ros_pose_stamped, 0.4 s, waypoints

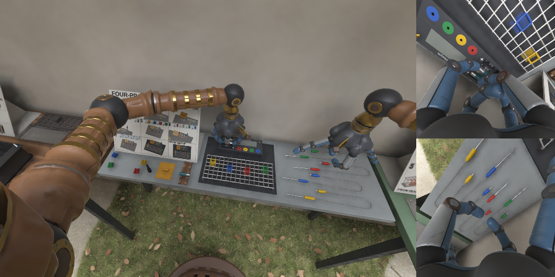R 613 -408 134, 0 0 -100, 100 1 0, 15, tips 0 -18 163, 146 0 158, 0 18 163, -146 0 158. L 693 17 60, 5 0 -100, -100 0 -5, 0, tips 0 -12 161, 32 1 180, 0 24 113, -32 0 180. Base. Camera 114 10 765, 63 11 -77, 17 -99 0
right_pose: {position: {x: 0.6132, y: -0.4081, z: 0.1341}, orientation: {x: -0.703, y: -0.711, z: 0.000, w: 0.001}}
right_gripper: {position: 0.0155}
right_thumb: {thumb_x: 0.0000, thumb_y: -0.0176, thumb_z: 0.1628}
right_index: {index_x: 0.1456, index_y: 0.0000, index_z: 0.1576}
right_middle: {middle_x: 0.0000, middle_y: 0.0175, middle_z: 0.1625}
right_ring: {ring_x: -0.1456, ring_y: 0.0000, ring_z: 0.1576}
left_pose: {position: {x: 0.6925, y: 0.0167, z: 0.0597}, orientation: {x: -0.707, y: 0.707, z: -0.018, w: 0.017}}
left_gripper: {position: 0.0000}
left_thumb: {thumb_x: 0.0000, thumb_y: -0.0118, thumb_z: 0.1606}
left_index: {index_x: 0.0318, index_y: 0.0009, index_z: 0.1796}
left_middle: {middle_x: 0.0000, middle_y: 0.0243, middle_z: 0.1130}
left_ring: {ring_x: -0.0321, ring_y: 0.0003, ring_z: 0.1797}
base: {forward: 0.0000, left: 0.0000, turn_left: 0.000}

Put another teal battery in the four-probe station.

right_pose: {position: {x: 0.6130, y: -0.4078, z: 0.1343}, orientation: {x: -0.703, y: -0.711, z: 0.000, w: 0.001}}
right_gripper: {position: 0.0156}
right_thumb: {thumb_x: 0.0000, thumb_y: -0.0175, thumb_z: 0.1628}
right_index: {index_x: 0.1463, index_y: 0.0000, index_z: 0.1575}
right_middle: {middle_x: 0.0000, middle_y: 0.0181, middle_z: 0.1627}
right_ring: {ring_x: -0.1463, ring_y: 0.0000, ring_z: 0.1575}
left_pose: {position: {x: 0.6926, y: 0.0172, z: 0.0567}, orientation: {x: -0.706, y: 0.708, z: -0.021, w: 0.021}}
left_thumb: {thumb_x: 0.0000, thumb_y: -0.0135, thumb_z: 0.1594}
left_index: {index_x: 0.0152, index_y: 0.0009, index_z: 0.1719}
left_middle: {middle_x: 0.0000, middle_y: 0.0257, middle_z: 0.1135}
left_ring: {ring_x: -0.0153, ring_y: 0.0003, ring_z: 0.1720}
base: {forward: -0.0001, left: 0.0001, turn_left: 0.000}
